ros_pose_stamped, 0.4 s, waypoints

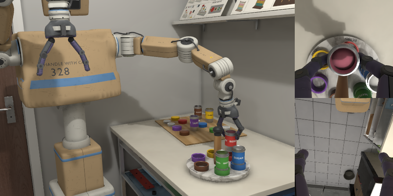R 395 -113 469, 0 0 -100, 0 100 0, 126, tips 0 -74 146, 0 74 147. L 425 556 124, -7 24 -97, 97 25 -1, 42, tips 0 29 146, 0 -30 146. Base. Camera 1365 -341 568, -86 46 -21, 48 88 -4
right_pose: {position: {x: 0.3951, y: -0.1133, z: 0.4686}, orientation: {x: 0.000, y: -1.000, z: 0.001, w: 0.000}}
right_gripper: {position: 0.1261}
right_thumb: {thumb_x: 0.0000, thumb_y: -0.0744, thumb_z: 0.1461}
right_index: {index_x: 0.0000, index_y: 0.0736, index_z: 0.1467}
left_pose: {position: {x: 0.4249, y: 0.5557, z: 0.1240}, orientation: {x: -0.609, y: -0.783, z: -0.071, w: 0.102}}
left_gripper: {position: 0.0415}
left_thumb: {thumb_x: 0.0000, thumb_y: 0.0286, thumb_z: 0.1456}
left_index: {index_x: 0.0000, index_y: -0.0295, index_z: 0.1463}
base: {forward: 0.0000, left: 0.0000, turn_left: 0.000}

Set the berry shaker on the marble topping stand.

right_pose: {position: {x: 0.3938, y: -0.1128, z: 0.4690}, orientation: {x: 0.000, y: -1.000, z: 0.001, w: 0.000}}
left_pose: {position: {x: 0.4412, y: 0.5552, z: 0.1184}, orientation: {x: -0.602, y: -0.789, z: -0.075, w: 0.100}}
left_gripper: {position: 0.0266}
left_thumb: {thumb_x: 0.0000, thumb_y: 0.0152, thumb_z: 0.1417}
left_index: {index_x: 0.0000, index_y: -0.0096, index_z: 0.1404}
